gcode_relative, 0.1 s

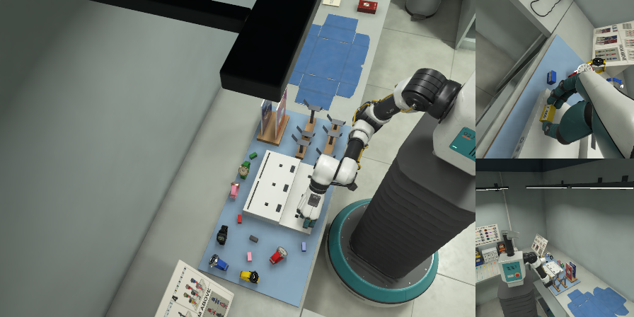R 374 -285 58, 7 -8 -99, 95 31 4, 27, tips 15 25 124, 24 66 125, 7 67 125, -10 43 56, -22 41 51. Base. Camera 870 -93 1397, -34 -36 -87, -63 77 -7

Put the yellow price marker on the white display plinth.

G91 G1 X0.0 Y0.0 Z0.0 A0.0 B0.0 C0.0 S34.5
M100 (thumb) 0.0 -2.7 0.2
M100 (index) 0.1 2.5 0.2
M100 (middle) 0.0 2.5 0.2
